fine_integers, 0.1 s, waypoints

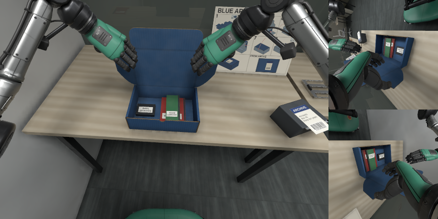R 551 -150 993, 56 -4 -83, -38 87 -30, 72, tips 15 3 125, 21 90 126, 4 89 126, -13 90 122, -27 87 110. L 571 150 995, 57 -3 -82, 49 82 30, 65, tips 15 -7 124, 21 -86 125, 4 -86 125, -13 -87 122, -28 -86 109. Base. Head 0 45. Camera 131 0 1295, 62 0 -78, 0 -100 0
55057,-14972,99327,-6288,24827,-2433,7191,1500,256,12483,2065,8978,12551,405,8916,12555,-1252,9003,12179,-2675,8692,10985,57145,15002,99461,7775,24300,1965,6464,1493,-671,12439,2107,-8633,12548,385,-8638,12488,-1250,-8716,12158,-2779,-8608,10926,0,0,0,4,7838

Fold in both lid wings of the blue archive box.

58752,-15497,98512,-9378,23877,-3457,4560,1502,1545,12486,2065,7397,12553,406,7291,12558,-1252,7361,12182,-2792,7584,10902,60924,15199,98713,10675,23161,2948,3623,1492,-2156,12442,2107,-7008,12550,385,-7030,12493,-1251,-7055,12161,-2781,-6947,10936,-16,-52,-3,34,7828
